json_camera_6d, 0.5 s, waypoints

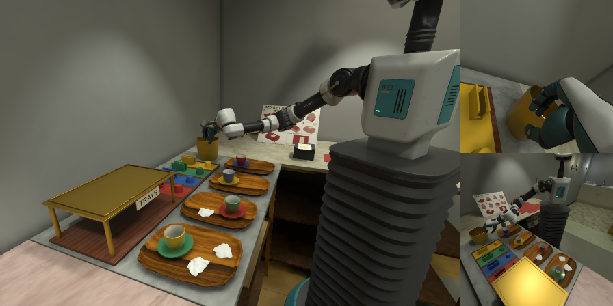R -114 -68 1113, -16 76 63, -53 -61 59, 20, tips 15 29 125, 23 65 125, 7 64 125, -10 41 66, -21 39 59. Base. Camera 445, 2 -95 -32
{"arm": {"position": [-0.114, -0.068, 1.113], "rotation": [-0.831, 0.241, -0.501, -0.532, -0.607, 0.591], "gripper": 0.020, "thumb": [0.015, 0.029, 0.125], "index": [0.023, 0.065, 0.125], "middle": [0.007, 0.064, 0.125], "ring": [-0.010, 0.041, 0.066], "little": [-0.021, 0.039, 0.059]}, "base": [0.000, 0.000, 0.000]}

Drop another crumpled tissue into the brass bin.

{"arm": {"position": [-0.102, 0.005, 0.956], "rotation": [-0.409, 0.396, -0.822, -0.897, -0.341, 0.282], "gripper": 0.020, "thumb": [0.015, 0.029, 0.124], "index": [0.023, 0.066, 0.125], "middle": [0.007, 0.064, 0.125], "ring": [-0.010, 0.041, 0.065], "little": [-0.021, 0.039, 0.059]}, "base": [0.000, 0.000, 0.000]}
